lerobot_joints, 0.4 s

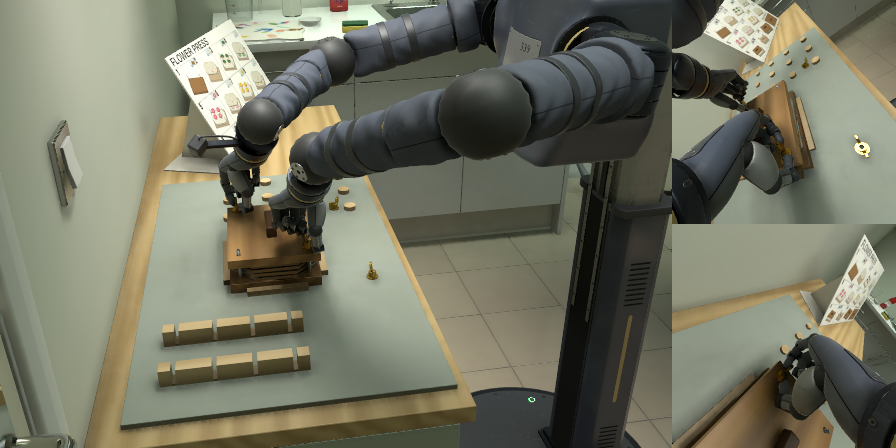R joints 75 10 -86 74 48 -112 129, 594 -91 73, 1 0 -100, 32 -95 0, 9, tips 14 30 106, 18 65 108, 7 43 74, -10 40 66, -21 39 59. L joints 99 39 -119 104 110 -31 -30, 487 73 74, 0 0 -100, -19 98 0, 11, tips 21 -29 107, 18 -66 108, 6 -43 74, -10 -40 66, -21 -39 59. Torso joints 707. Base. Camera 594 1087 635, -13 -88 -46, -99 17 -3
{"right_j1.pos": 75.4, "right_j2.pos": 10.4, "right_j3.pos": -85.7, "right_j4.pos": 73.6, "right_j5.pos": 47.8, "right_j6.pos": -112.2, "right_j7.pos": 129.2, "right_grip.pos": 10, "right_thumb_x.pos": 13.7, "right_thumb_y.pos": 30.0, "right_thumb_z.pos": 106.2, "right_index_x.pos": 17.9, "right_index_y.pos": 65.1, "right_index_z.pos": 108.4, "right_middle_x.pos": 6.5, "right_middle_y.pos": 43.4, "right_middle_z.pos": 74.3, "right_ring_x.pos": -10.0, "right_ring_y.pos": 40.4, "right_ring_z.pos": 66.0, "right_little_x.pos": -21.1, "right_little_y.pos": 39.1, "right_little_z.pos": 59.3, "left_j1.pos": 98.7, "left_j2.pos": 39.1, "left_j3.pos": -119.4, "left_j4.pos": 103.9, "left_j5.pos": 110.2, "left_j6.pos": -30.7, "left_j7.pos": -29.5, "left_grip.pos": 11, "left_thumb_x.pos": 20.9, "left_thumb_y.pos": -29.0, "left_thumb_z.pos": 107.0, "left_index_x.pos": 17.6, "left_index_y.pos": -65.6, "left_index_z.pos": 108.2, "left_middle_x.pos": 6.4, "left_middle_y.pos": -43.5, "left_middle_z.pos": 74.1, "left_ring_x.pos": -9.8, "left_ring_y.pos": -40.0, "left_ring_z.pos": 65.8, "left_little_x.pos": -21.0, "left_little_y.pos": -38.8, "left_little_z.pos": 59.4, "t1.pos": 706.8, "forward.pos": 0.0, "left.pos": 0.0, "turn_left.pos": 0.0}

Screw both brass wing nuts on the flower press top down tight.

{"right_j1.pos": 77.1, "right_j2.pos": 7.8, "right_j3.pos": -87.7, "right_j4.pos": 67.8, "right_j5.pos": 52.8, "right_j6.pos": -113.3, "right_j7.pos": 135.4, "right_grip.pos": 7, "right_thumb_x.pos": 20.7, "right_thumb_y.pos": 31.8, "right_thumb_z.pos": 106.1, "right_index_x.pos": 17.0, "right_index_y.pos": 62.0, "right_index_z.pos": 106.8, "right_middle_x.pos": 6.5, "right_middle_y.pos": 43.4, "right_middle_z.pos": 74.3, "right_ring_x.pos": -10.1, "right_ring_y.pos": 40.5, "right_ring_z.pos": 65.3, "right_little_x.pos": -21.5, "right_little_y.pos": 38.9, "right_little_z.pos": 59.3, "left_j1.pos": 98.1, "left_j2.pos": 39.1, "left_j3.pos": -118.7, "left_j4.pos": 102.8, "left_j5.pos": 111.2, "left_j6.pos": -31.5, "left_j7.pos": -31.1, "left_grip.pos": 0, "left_thumb_x.pos": 18.1, "left_thumb_y.pos": -39.1, "left_thumb_z.pos": 102.7, "left_index_x.pos": 19.0, "left_index_y.pos": -55.3, "left_index_z.pos": 103.8, "left_middle_x.pos": 6.4, "left_middle_y.pos": -43.5, "left_middle_z.pos": 68.9, "left_ring_x.pos": -9.8, "left_ring_y.pos": -40.0, "left_ring_z.pos": 60.7, "left_little_x.pos": -20.2, "left_little_y.pos": -39.3, "left_little_z.pos": 55.1, "t1.pos": 706.4, "forward.pos": 0.2, "left.pos": 0.0, "turn_left.pos": 0.0}
